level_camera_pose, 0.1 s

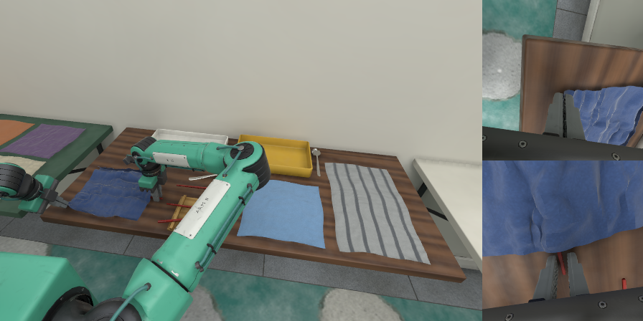R -284 686 643, 0 100 0, 17 0 99, 14. L -587 670 580, 15 91 40, 13 -42 90, 2. Base. Camera 698, 2 62 78, 100 -4 0
R429672411500600500517500599014 L353667395515591540513458590002 B500500500

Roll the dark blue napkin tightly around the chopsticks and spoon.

R429672411500600500517500599009 L353667395515591540513458590000
